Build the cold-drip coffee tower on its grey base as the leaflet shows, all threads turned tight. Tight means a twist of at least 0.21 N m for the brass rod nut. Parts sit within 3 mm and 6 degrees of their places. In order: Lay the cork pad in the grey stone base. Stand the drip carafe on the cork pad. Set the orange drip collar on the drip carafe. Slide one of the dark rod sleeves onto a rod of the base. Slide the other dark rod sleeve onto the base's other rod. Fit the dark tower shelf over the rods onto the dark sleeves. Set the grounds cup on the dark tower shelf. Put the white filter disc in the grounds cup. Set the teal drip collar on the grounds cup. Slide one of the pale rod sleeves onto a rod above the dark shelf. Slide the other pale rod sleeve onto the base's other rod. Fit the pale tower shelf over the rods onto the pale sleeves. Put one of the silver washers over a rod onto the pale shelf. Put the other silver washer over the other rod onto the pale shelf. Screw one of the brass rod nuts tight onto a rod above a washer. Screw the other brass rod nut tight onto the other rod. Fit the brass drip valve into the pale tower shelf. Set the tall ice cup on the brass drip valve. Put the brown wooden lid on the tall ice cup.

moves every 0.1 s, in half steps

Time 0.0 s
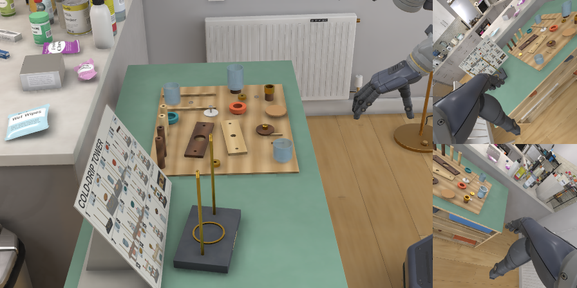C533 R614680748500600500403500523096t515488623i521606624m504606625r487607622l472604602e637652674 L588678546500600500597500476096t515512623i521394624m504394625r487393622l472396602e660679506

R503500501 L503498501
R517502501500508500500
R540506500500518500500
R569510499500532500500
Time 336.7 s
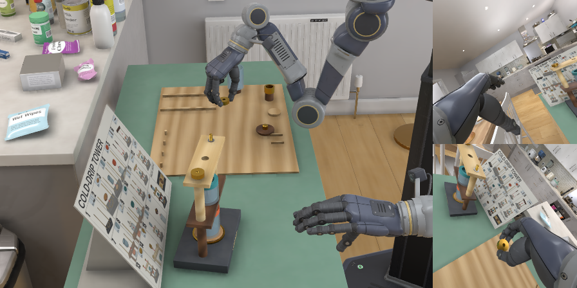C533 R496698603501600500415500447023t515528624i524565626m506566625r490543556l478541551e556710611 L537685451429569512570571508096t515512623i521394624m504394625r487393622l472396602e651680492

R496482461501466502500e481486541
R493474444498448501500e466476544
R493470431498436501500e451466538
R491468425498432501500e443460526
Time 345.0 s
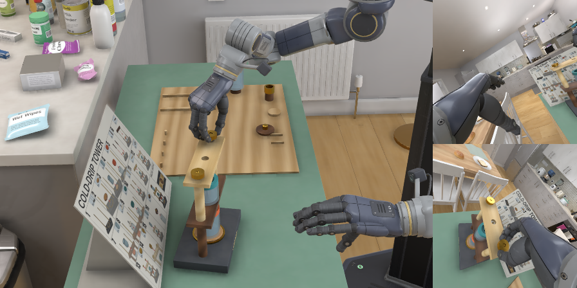C533 R488688544499600497416497445021t513528624i524563625m506566625r490543556l478541551e524673630 L537685451429569512570571509096t515512623i521394624m504394625r487393622l472396602e652680492

R503498501502610499500
R503498501502604499500e471480406
R504498499502590499500e475470413
R506498498502580499500e466414439
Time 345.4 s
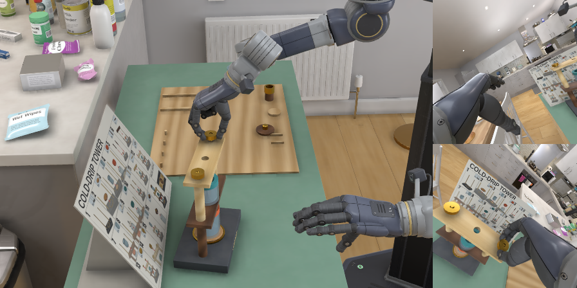C533 R487688544497600498402498518022t514528624i524563625m507565625r490543556l478541551e518669613 L537685451429569512570571508096t515512623i521394624m504394625r487393622l472396602e652680492

R506498498503584497500e461348456
R503498501503592497500e475328439 Le496498501
R503496501502580499500e496374439
R503494501500544500500
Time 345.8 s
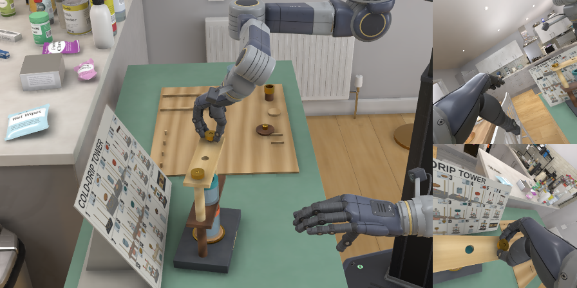C533 R487688544497600501430497572021t515529624i524564625m507566625r490543556l478541551e513639602 L538685451429569512570571509096t515512623i521394624m504394625r487393622l472396602e652680492

hold
hold
hold
R504496501499498498500t502511497i499494498m500494498e501486497
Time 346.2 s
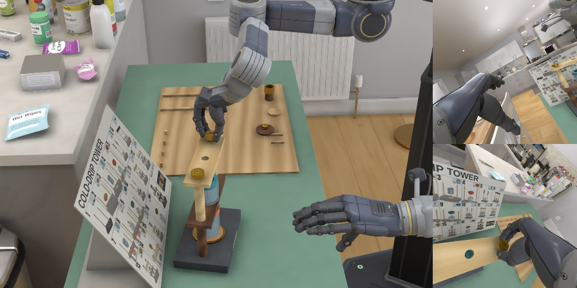C533 R487688545498600501434498575022t515528624i524564625m507566625r490543556l478541551e513638601 L537685451429569512570571508096t515512623i521394624m504394625r487393622l472396602e652680492

R504496501499492496500t500501500i500499500m500499500e502476506
R504496501497470497500t499499500i500501500m500502500e504458526
R504496501496446495500t499498500i500502500m500503500e505458544
R503496503496422495500t499497500i500503500m500504500
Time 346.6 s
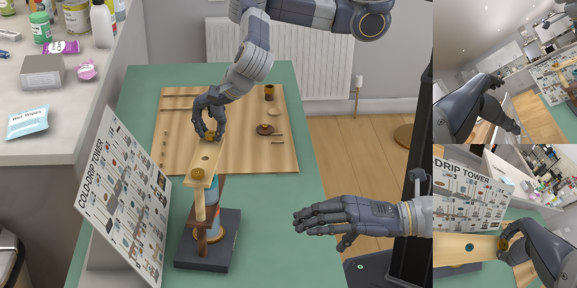C533 R488688545501600499419501559026t515526625i524567626m507568625r490543556l478541551e514630607 L537685451429569512570571508096t515512623i521394624m504394625r487393622l472396602e652680492

R503498503498402494500t500495500i500504500m500504500r500499502l500499502
R503498501499394498500i499504500r500497503l500499503e515506596
R503498501498394501500t500498500m500501500r500498506
R503498501498398501500i500501500r500500504l501499505e525520587
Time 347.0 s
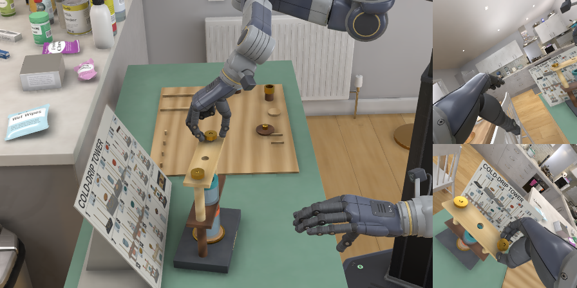C533 R488688545504600501401504486035t515522625i524571626m507572625r490541559l478540554e517631628 L537685451429569512570571508096t515512623i521394624m504394625r487393622l472396602e651680492

R503498501498402501500m500499500r500500503
R503496501498408501500r500500502l500499504
R500498500498412501500r500500502l500500502e513542536
R500498500498414501500r500500502l500500502 Le497496499
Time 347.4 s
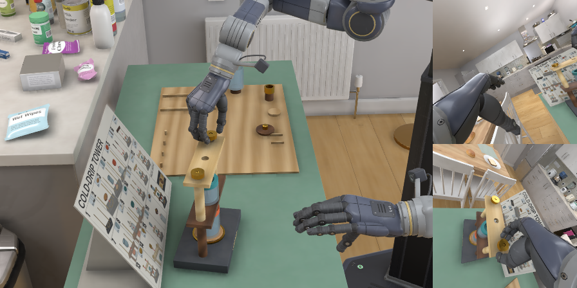C533 R488688545502600503434504425034t515522625i524572626m507571625r490541563l478539558e521638640 L538685451429569512570571509096t515512623i521394624m504394625r487393622l472396602e651679492

R501498502498414501500r500500502
R503500501500414500500e493546485
R503498501500410500500r500499501e482522464
R503500501500406500500
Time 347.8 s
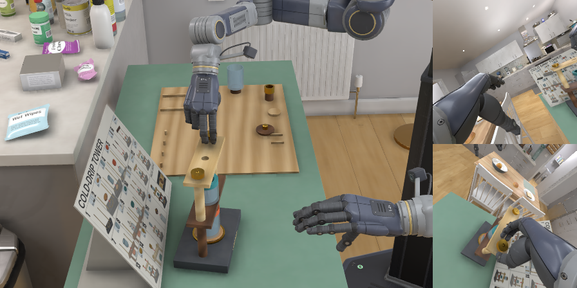C533 R488688545501600504494504400034t515522625i524571626m507571625r490541565l478539560e520646638 L537685451429569512570571508096t515512623i521394624m504394625r487393622l472396602e652680492

R503498501500400500500e471518427
R504496499500396500500
R504498501501394502500e470488398
R504500501501394502500
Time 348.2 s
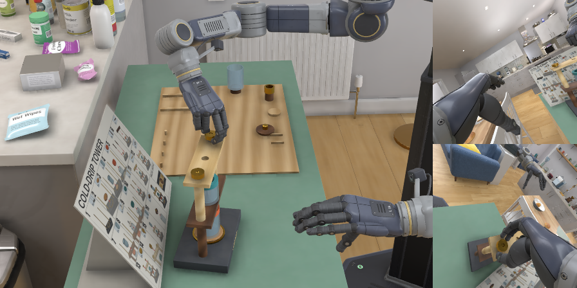C533 R487688545498600503566503425034t515522625i524571626m507571625r490540566l479539560e514648621 L537685451429569512570571508096t515512623i521394624m504394625r487393622l472396602e652680491

R504496501500420500500
R504496501500464500500
hold
hold
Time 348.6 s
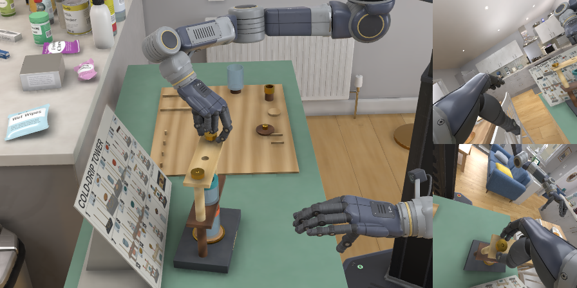C533 R488688544498600501588503453034t515522625i524571626m507571625r490540566l479539560e513646610 L537685451429569512570571508096t515512623i521394624m504394625r487393622l472396602e652681491

hold
hold
hold
R502500499
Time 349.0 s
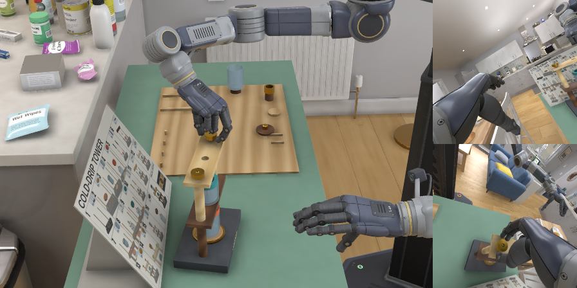C533 R487688545497600501588503453034t515522625i524571626m507571625r490540566l479539560e513646610 L537685451429569512570571509096t515512623i521394624m504394625r487393622l472396602e652680491

hold
hold
hold
R504498501t500506500i500494500m500495500
R504498501500502500500
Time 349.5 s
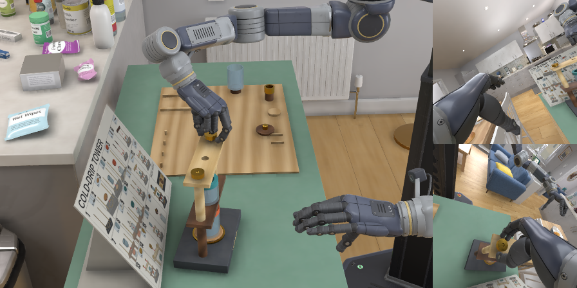C533 R487688545497600501588503453032t515523625i524570626m507570625r490540566l479539560e513646610 L537685451429569512570571508096t515512623i521394624m504394625r487393622l472396602e652680491

R504498501500504500500t500506500i500494500m500495500e499496498
Rt500502500i500499500m500499500e499492498
R504498501500502500500t501512496i499494498m499495498r500500499l500500499
R504498501500508500500t502523493i498490497m499491496r500500497l501500497
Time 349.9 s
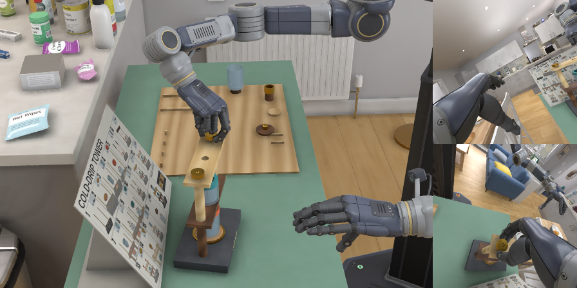C533 R487688545498600502587503451025t514526625i524566626m506566625r490540565l478539560e513645611 L537685451429569512570571509096t515512623i521394624m504394625r487393622l472396602e652680492

R503498501500528500500t503526491i498488496m499489495
R504498501501552502500m500491496r500500497l501501497
R505498503501576502500t505525491i498487496m500491497r500500497l501500498e515514575
R505496503500592500500l500500498
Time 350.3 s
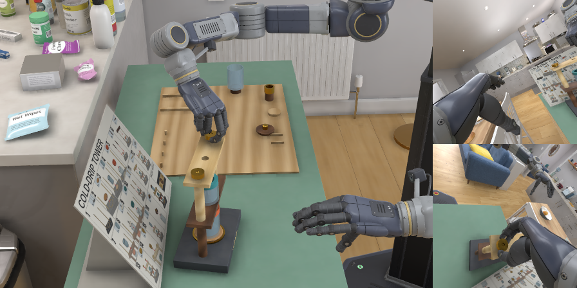C533 R487688545498600503563504422021t513528624i524565625m506564624r490540562l479540556e514648622 L537685451429569512570571508096t515512623i521394624m504394625r487393622l472396602e652680492

R504498501498600501500t505524492r500500497l500500498e527504586
R504498501498602501500
R504496501500598500500t505522493i498489497m500492497r500501497l500501498e525474561
R504498501500594500500t505520494m500493497l500501498e519454540
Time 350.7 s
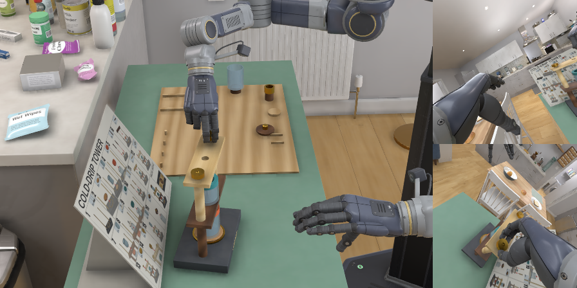C533 R487688545501600504493504400021t513528624i524565625m506564625r490540559l479540554e520646638 L537685451429569512570571508096t515512623i521394624m504394625r487393622l472396602e652680492

R506498500498588501500t506520494l500501498
R506498500500584500500t505519494i498490497m500494498r499501499
R506498498500582500500m500493498l500501499e495466485
R506498498501586502500e484502467
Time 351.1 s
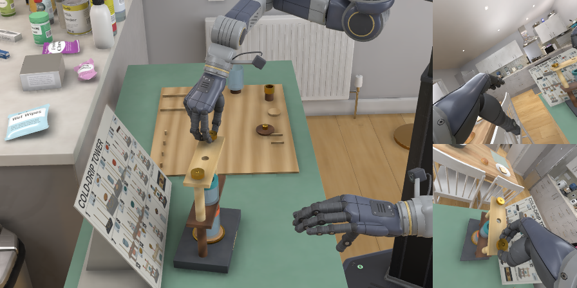C533 R487688545503600502434504425022t513528624i524565625m506565625r490541557l478541552e522636641 L537685451429569512570571508096t515512623i521394624m504394625r487393622l472396602e652680491

R506498498500592500500t506519495r500502499
R504498499500596500500
R504498499503600501500
R503498497502602499500e472474398
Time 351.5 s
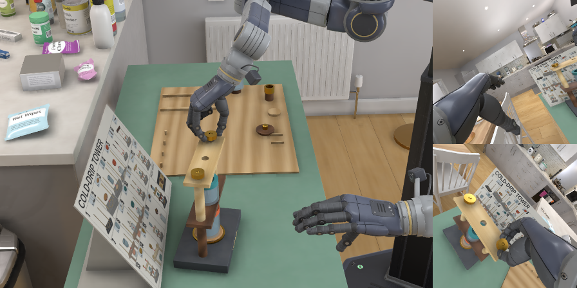C533 R487688545504600500401504487022t514528624i524566625m506564625r490543556l478542551e517635628 L537685451429569512570571508096t515512623i521394624m504394625r487393622l472396602e652680491

R503498497502602499500e479476398
R503498497503602501500i498489497e486480393
R503498497503592501500t505518495m500494498e494478408
R501498497502556499500
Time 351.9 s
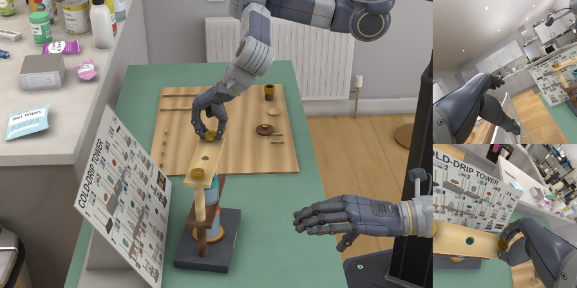C533 R488688545503600497418504557022t514528624i524566625m506564625r490543556l478542551e514630609 L537685451429569512570571509096t515512623i521394624m504394625r487393622l472396602e652680492

hold
R502498499
hold
Rt503512497i499492498m500496499
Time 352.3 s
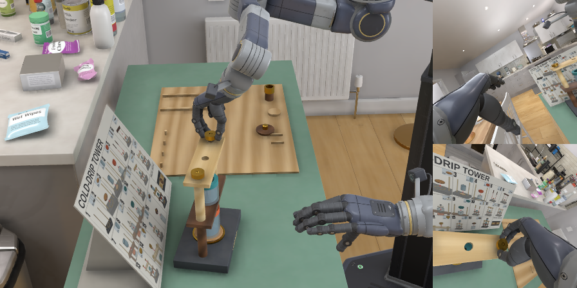C533 R488688545503600497423504564022t514528624i524566625m506565625r490543556l478542551e514630607 L537685451429569512570571508096t515512623i521394624m504394625r487393622l472396602e652680492

Rt501504499i500498499m500499499
R501498497500492500500t500499500i500501500m500501500
R501498497500470500500t500498500i500502500m500502500
R502498499500444500500t500497500i500503500m500503500
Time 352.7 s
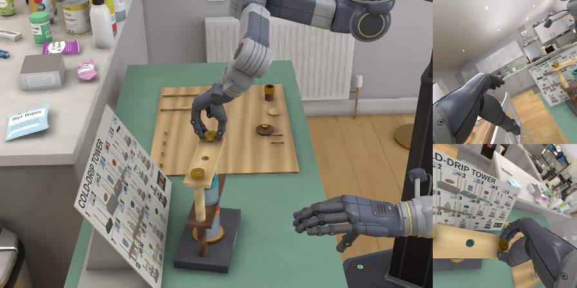C533 R488689544504600498414504551027t514526624i524568626m505567625r490543556l478542551e514629609 L537685451429569512570571509096t515512623i521394624m504394625r487393622l472396602e652680492

R503496501500420500500t500495500i500504500m500504500
R503496501500406500500t501496500m501505500r500499502l500500503
R503498503498400501500m501503500r500498506l501498505
R503498501498398501500m501501500r500499504l500499503
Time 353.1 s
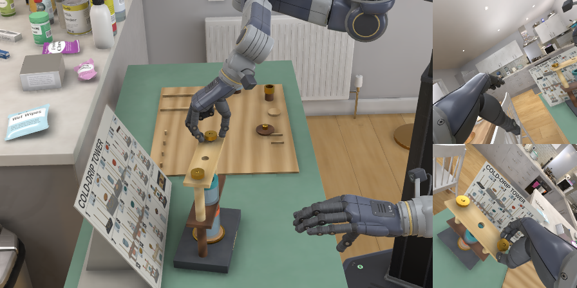C533 R488688545504600501402505482035t514522624i524572626m506572625r490541560l478541555e516631626 L537685451429569512570571508096t515512623i521394624m504394625r487393622l472396602e652680492

R503498501499402503500r500497504l501498504
R503498501498406501500r500498504l500499504e522530556
R503498501500410500500i499500500l501499503
R503498501498414501500l500500502
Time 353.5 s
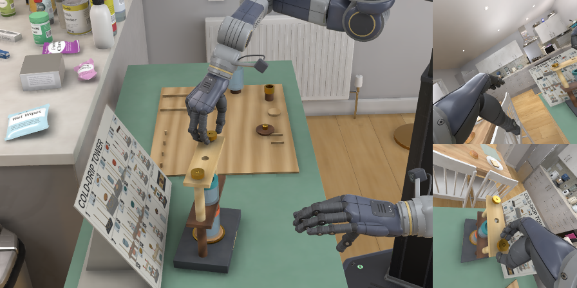C533 R488688545502600503437504423035t515522624i524572626m507572625r490539564l479539559e521638640 L537685451429569512570571509096t515512623i521394624m504394625r487393622l472396602e652680492

R502498499498416501500r500501501
R501498502500414500500r500501501
R503500501500410500500r500501501e486538469
R502500499500404500500
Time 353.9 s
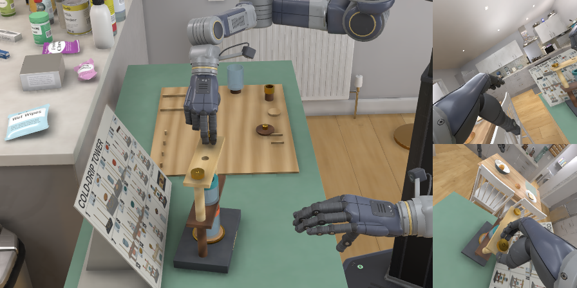C533 R487688545500600504498504400035t515522624i523572626m507572625r490540565l478539559e520648638 L537685451429569512570571508096t515512623i521394624m504394625r487393622l472396602e652680492

R502498499498400501500r500500501
R504498501498398501500e471502419
R504498501501396502500e472474410
R503498501501398502500
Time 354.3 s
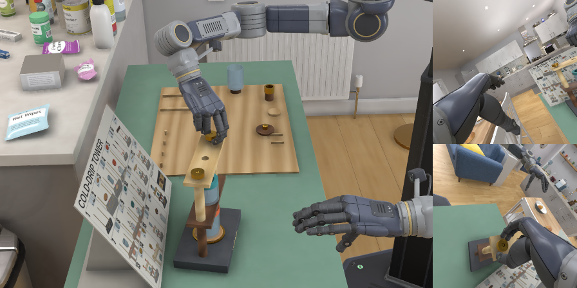C533 R487688545498600502569503427035t515522624i523572626m507572625r490540566l478539559e515648622 L537685451429569512570571509096t515512623i521394624m504394625r487393622l472396602e652680492

R504496501500412500500
R504498501500450500500
R503498501501484502500
hold
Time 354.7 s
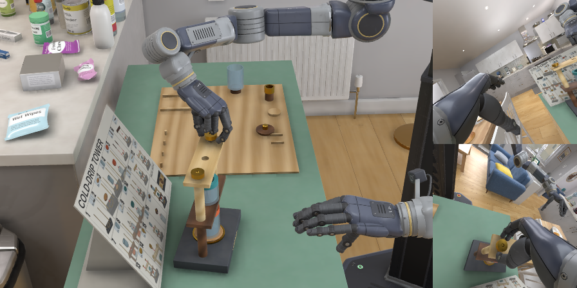C533 R487688544498600501588502453035t515522624i523572626m507572625r490540566l478539559e513647610 L537685451429569512570571508096t515512623i521394624m504394625r487393622l472396602e652680492

R503498503
hold
Rt500502500i500498500m500499500
Rt500505500i500494500m500495500
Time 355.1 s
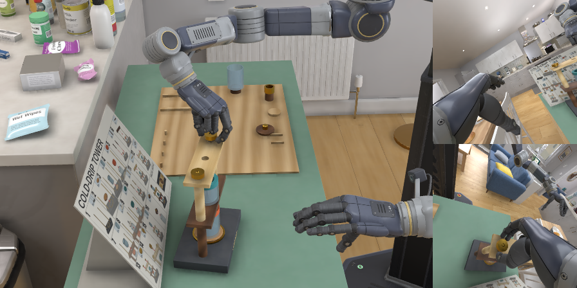C533 R487688545497600501588503453033t515523624i523571626m507571625r490540566l478539559e513646610 L537685451429569512570571509096t515512623i521394624m504394625r487393622l472396602e652680492

R503498501500502500500t500505500
R503498503500504500500t500505500i500494500m500495500
Rt500499500i500498500m500495500e500494500
R504498501501502502500t501503499i500497499m500499500
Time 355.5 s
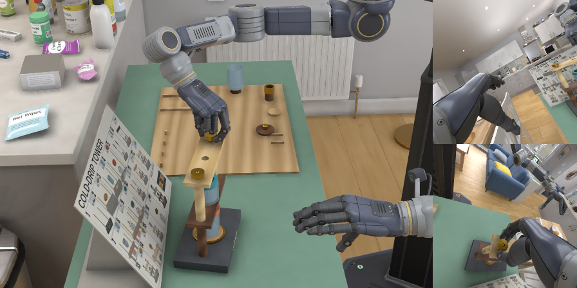C533 R487688545497600501587503451026t514525625i524566626m507565625r490540566l478539559e513646611 L537685451429569512570571508096t515512623i521394624m504394625r487393622l472396602e652680492

R503498501501504502500t502515496i499493498m500496498r500500498l501500499
R503498501500522500500t503525492i499488496m499491496r500500497l501500497
R503498501500544500500t504528490i498486495m499489495r500500497
R503498503500568500500r500500497l501500497e513510567
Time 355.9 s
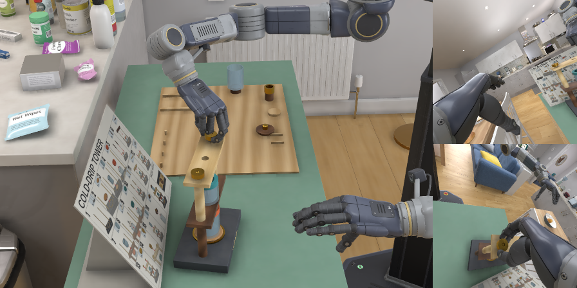C533 R487689545497600503573504432021t514528624i524565625m506565624r490540563l479539557e513647616 L537685451429569512570571509096t515512623i521394624m504394625r487393622l472396602e652680492

R503498501500590500500i498485496m500489496r500500497
R503498501500600500500r500500497l500500498
R503498501498600501500t504525492i498486496r500500497l500500498e526492576
R504498501498598501500t503523492m499490496l500500498
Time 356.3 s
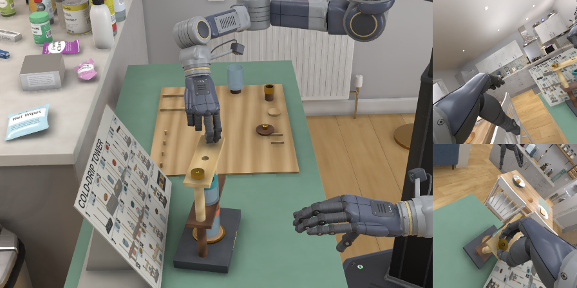C533 R487688545500600504508504400021t514529624i525565626m506565625r490540560l479539554e518648634 L537685451429569512570571508096t515512623i521394624m504394625r487393622l472396602e652680492

R504498501500594500500t503521493i497488496m499491496r500501497l500501498
R504498501500590500500t503519494i497490496m500492497l500501498e516448531
R503498501501586502500t504517495i498490497m500493497
R503498501501582502500r499501499l500501499e498462492
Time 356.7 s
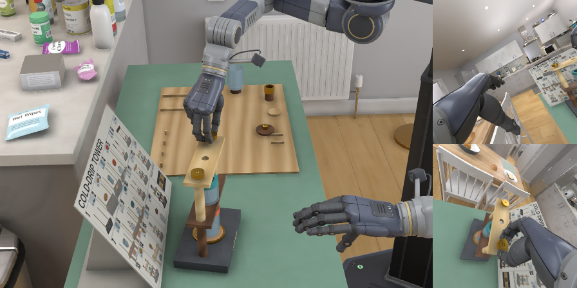C533 R487689545502600503444504417022t514528624i524565625m506565625r490541557l479541552e522637641 L537685451429569512570571508096t515512623i521394624m504394625r487393622l472396602e652681491

R504498501500586500500t504518495i498489497e485504473
R504498501500590500500t503519494m500492497r500501499l500501499e478508455
R503498501500596500500
R502498499500600500500t503520494i498487496m500491497r500502499
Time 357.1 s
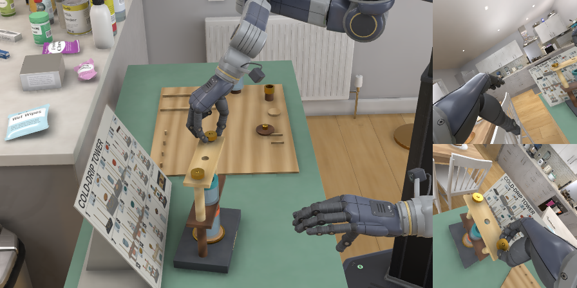C533 R487689545504600500404504472022t515528624i524565626m506565624r490542556l478542551e519636634 L537685451429569512570571508096t515512623i521394624m504394625r487393622l472396602e652680491

R503498501502602499500e471480408
R503498501502602499500e477470400
R503498501502602499500e484478400
R504498501502600499500e492478400
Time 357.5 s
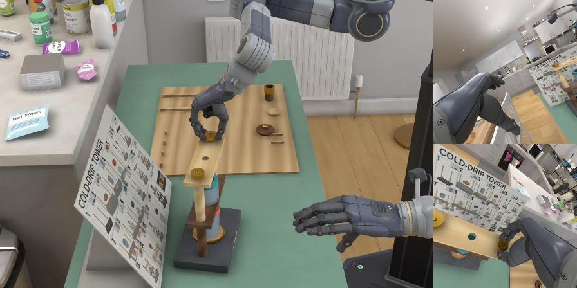C533 R487689545503600497411504546022t514528624i525564625m506564625r490543556l478542551e514632615 L537685451429569512570571509096t515512623i521394624m504394625r487393622l472396602e652680492

R504498501502568499500
R504498501502528499500
hold
R503498501
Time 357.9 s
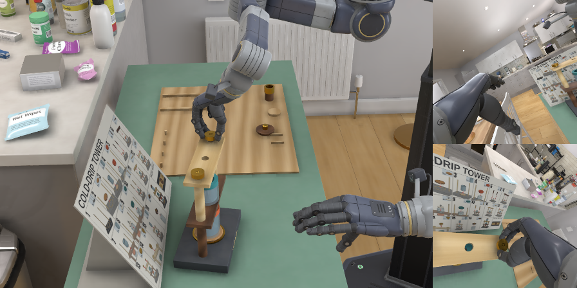C533 R487689545503600497423504564022t514528624i525564625m506564625r490543556l478542551e514630607 L537685451429569512570571508096t515512623i521394624m504394625r487393622l472396602e652680492

Rt504517495i498491497m500494497
R503498501500498500500t501507498i499496499m500497499
R503498501500496500500t500499500i500501500m500501500
R503498501500478500500t500498500i500502500m500502500
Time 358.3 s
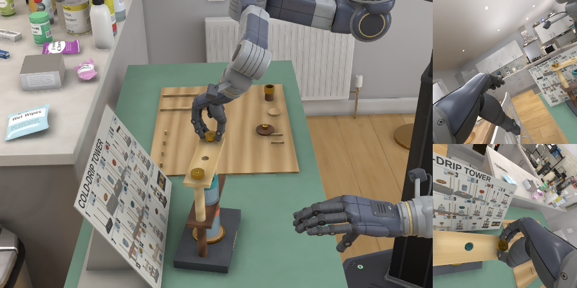C533 R487689545503600498421504561025t514526624i525566626m506566625r490543556l478542551e514630607 L537685451429569512570571509096t515512623i521394624m504394625r487393622l472396602e652680492

R504498501500454500500t500497500i500503500m500503500
R503498501500428500500t500497500i500504500m500504500
R503498501500408500500t500497500i500504500m500505500r500499504l500499503
R504498501498400501500m500503500
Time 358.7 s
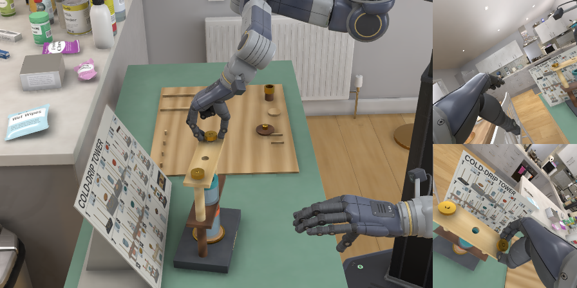C533 R487689545504600500400504507033t514523624i525570625m506571625r490542558l478541552e515630620 L537685451429569512570571508096t515512623i521394624m504394625r487393622l472396602e652680492

R504498501498400501500t501499500i499502500r500498507l501498506
R503498501498402501500i499501500
R502498499498404501500r500501503l500500503e523528562
R504498499498408501500r500500502l500500502
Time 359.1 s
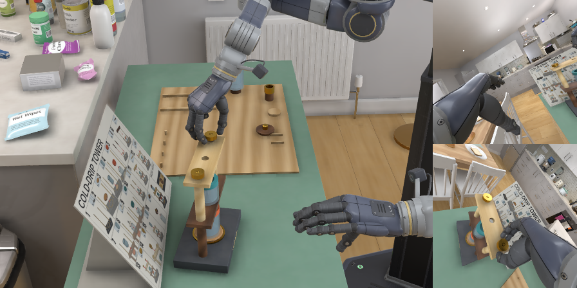C533 R487689545503600503422504438034t515523624i524572625m506571625r490542563l478540557e520636637 L537685451429569512570571509096t515512623i521394624m504394625r487393622l472396602e652680491

R503498501498414501500r500500502l500500502
R503498501498416501500
R503498501500414500500r500499501
R503498501500410500500r500499501e487540471
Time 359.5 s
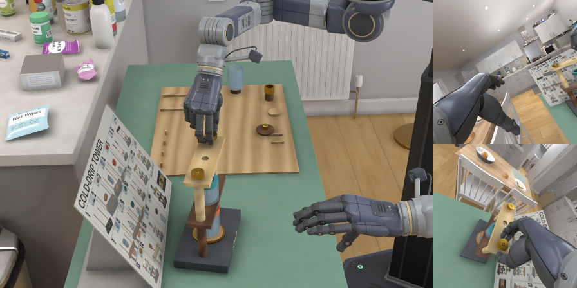C533 R487688545501600504475504403034t515523624i524572625m506571625r490541565l478540559e522646641 L537685451429569512570571508096t515512623i521394624m504394625r487393622l472396602e652680491

R502498499500406500500
R502500499500400500500
R504500501500398500500e472508423
R504498501500398500500e471480413
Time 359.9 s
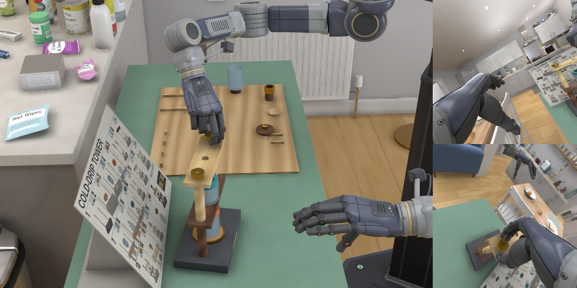C533 R487689545499600503548503412034t515523624i524572625m506571625r490540566l478540559e517651628 L537685451429569512570571509096t515512623i521394624m504394625r487393622l472396602e652680492

R504498501501398502500
R504496501499402503500e482476401
R504496501500436500500
hold
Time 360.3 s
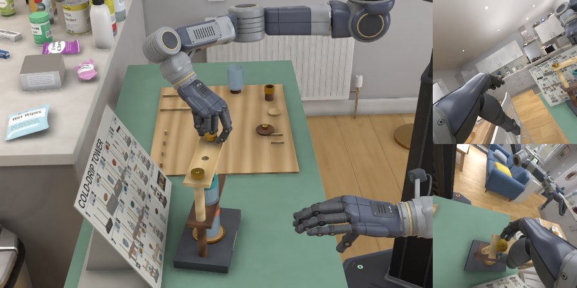C533 R488688544498600501588502452034t515523624i524572625m506571625r490540566l478540559e513646611 L537685451429569512570571509096t515512623i521394624m504394625r487393622l472396602e652680491

hold
R501498504501500502500
hold
hold
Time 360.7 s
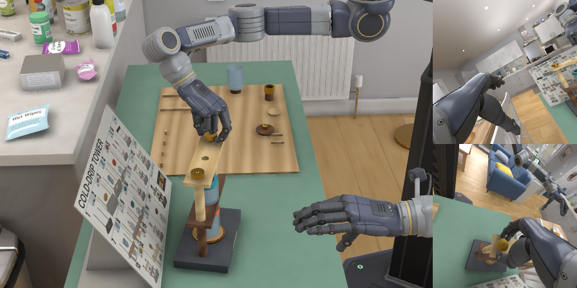C533 R487688545497600501588503453034t515523624i524572625m506571625r490540566l478540559e513646610 L537685451429569512570571508096t515512623i521394624m504394625r487393622l472396602e652680492

R504500499500502500500t500503500i500496500m501498500
Rt500504500i500495500m501496500
R505498503500504500500t500504500i500495500
Rt500504501i500494500m500496501
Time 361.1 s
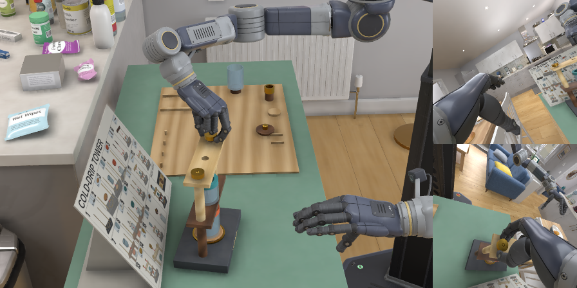C533 R487689545497600502587503451026t515526624i524567626m507568625r490540566l478540559e513646611 L537685451429569512570571508096t515512623i521394624m504394625r487393622l472396602e652680491

R503498501500504500500t500499500m500496501
R503498501500508500500i500499500m500498500
R503500501500528500500t501511497i499494498m499496498r500500499
R501500502501552502500t502522494i498490497m499492496r500500497l500500498e507508550
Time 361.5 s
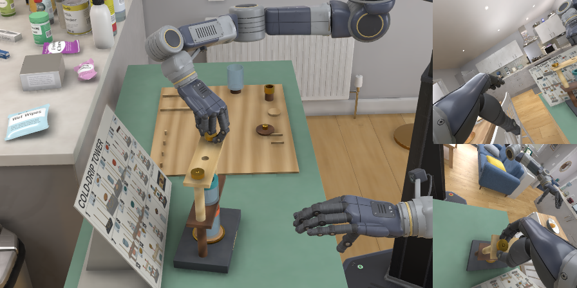C533 R487689545498600502578503438023t515527624i524565626m506565625r490540565l478540559e513647614 L538685451429569512570571509096t515512623i521394624m504394625r487393622l472396602e652680492

R501498502501574502500t503528491i498486495m499489495l501500497
R503498501500592500500i498485495m500489495r500500497e522510585
R503498501498600501500m500488495r500500497l501501498
R503498501498600501500t503524492m500489496r500500497l500500498e528488577
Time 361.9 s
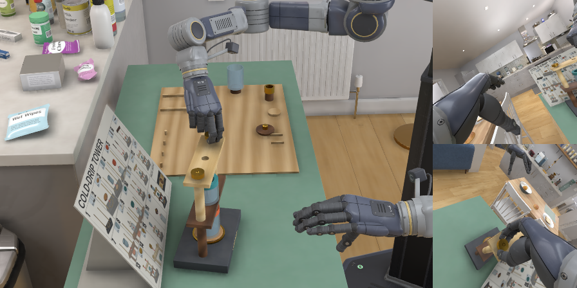C533 R487689545500600504521504402021t514529624i525564625m506565625r490540561l479540556e517649631 L537685451429569512570571508096t515512623i521394624m504394625r487393622l472396602e652680492

R503498501500598500500t503523492i497487495r500500497l500500498
R503498501500594500500t503520493i497488496m500491496r500500497l500500498
R503498501499588503500t504519494i498489497m500491497l500501498e514446525
R503498501501584502500r500501498l500501498
